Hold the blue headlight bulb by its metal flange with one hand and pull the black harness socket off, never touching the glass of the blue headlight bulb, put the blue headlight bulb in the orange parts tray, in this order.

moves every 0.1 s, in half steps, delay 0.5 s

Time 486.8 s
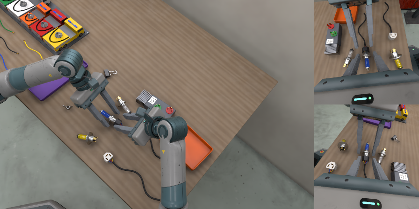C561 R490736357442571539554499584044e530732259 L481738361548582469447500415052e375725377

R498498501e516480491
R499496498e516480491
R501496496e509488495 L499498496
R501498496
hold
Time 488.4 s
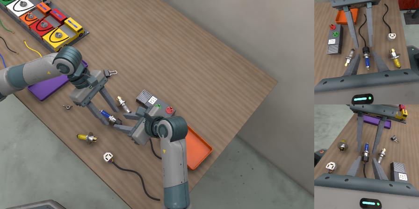C561 R490735358441571539554499584044e532728257 L481736362548582469447500415052e375723377

Re487468489 Le490474486
Re487468489 Le490472486
Re487468491 Le492472486
Re487468491 Le492470486
Re485468492 Le492470486
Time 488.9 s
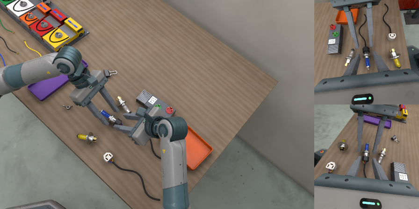C561 R490736358441571539554499584044e530723255 L481736362548582469447500415052e373719375

Re486466494 Le492470486
R500498500e486468494 Le494472485
Re488472495 L498498499e496476487
R498496499e491478498 Le497480490
R498496499e494484500 Le500484494
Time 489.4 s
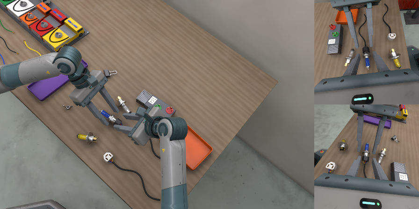C561 R490736358441571539554499584044e528717252 L481736362548582469447500415052e370713373

Re494488502 L498496501
hold
L498496499
hold
hold
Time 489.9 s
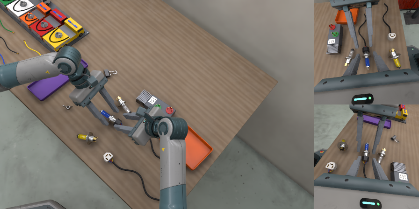C561 R490736358441571539554499584044e526710250 L481736361548582469447500415052e369707370

R494504500 L499502498
R487512499 L499508498
R484520500499498502500 L501512498
R485520500 L501512498
R487518499 L501510498
R492514500
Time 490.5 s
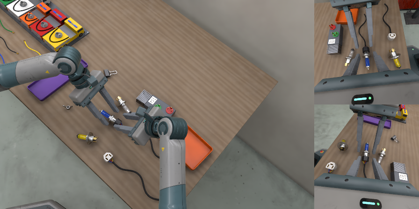C561 R490736358442571539554499584044e525709249 L481736362548582469447500415052e368706369

L499502498
R496502499
hold
R498498499500500500460 L498498499500500500474
R498498499500500500460
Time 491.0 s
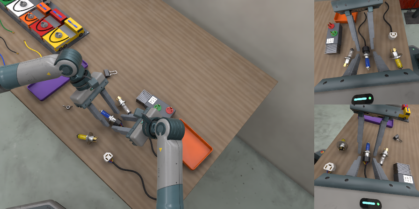C561 R487740358440571538553500585044e523711250 L482739361548582469447500415052e368707369

R498498499500500500460
R498496499500500500490
R498496499500500500490
R498496499500500500490
L499498498500500500490
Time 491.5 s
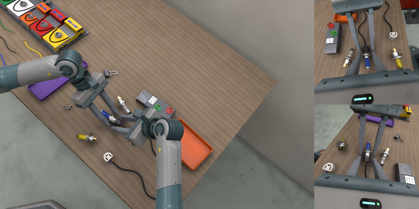C561 R487741358440571538553500585031e523711250 L482739361548582469447500415034e368707368

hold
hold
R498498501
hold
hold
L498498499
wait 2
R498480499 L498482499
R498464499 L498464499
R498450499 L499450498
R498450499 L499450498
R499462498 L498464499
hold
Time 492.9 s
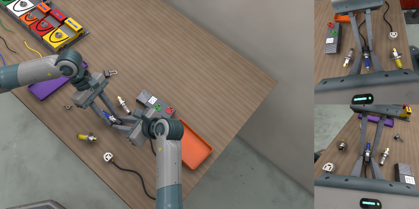C561 R487740358440571537553500585029e523711250 L482739361548582469447499415033e368707368

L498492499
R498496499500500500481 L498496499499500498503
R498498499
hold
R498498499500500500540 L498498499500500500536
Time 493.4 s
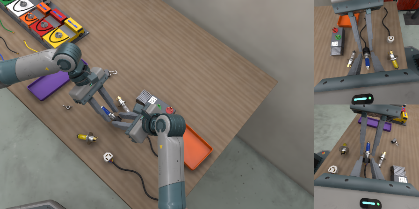C561 R487732358440571538553500585022e525708251 L482731361548582469447500415026e370704371

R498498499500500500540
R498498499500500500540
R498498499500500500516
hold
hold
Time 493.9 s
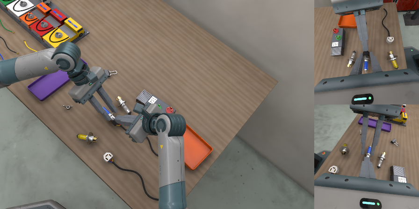C561 R487732358440571538553500585000e525708251 L482731361549582469447500415041e369704371

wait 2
R497506503500506500497 L495504505500506500497
R493514506500512500493 L494512510500512500493
R491524507500520500500 L493522512502520499500
R491530507500522500497 L493530510501522498500
R495530504 L495532505
R497528503 L497530503500508500500
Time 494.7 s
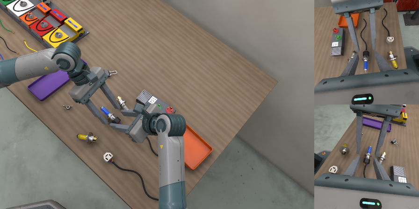C561 R487732358440571538553500585053e525708251 L482731361548582469447500415062e369704371

R496522501501504498500 L498524501
R496518501 L499518498500502500497
L498512499
R498504499500500500500
L498500499
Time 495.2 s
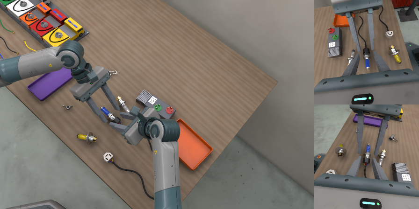C561 R486737359445571544562500578043e523712248 L481735363545582464437500422055e370703371

R498498499500500500460 L498498501500500500474
R498498501500500500460
R498498501500500500460
hold
hold
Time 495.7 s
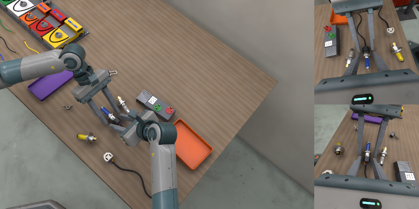C561 R486740360446571545564500577043e522713247 L481739363544582463436500423052e370704370

R499496498500500500462 L499498498500500500490
hold
hold
R498498499 L498498499
hold
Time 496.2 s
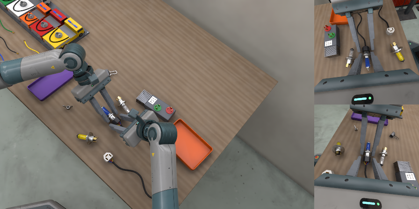C561 R486741360446571545564500577038e522713247 L481740364544582463436500423033e370704371

hold
R498482499 L498482499
R498464499 L498464499
R498450499 L498450499
R498450499 L498450499
R498462499 L498464499
hold
L498492499
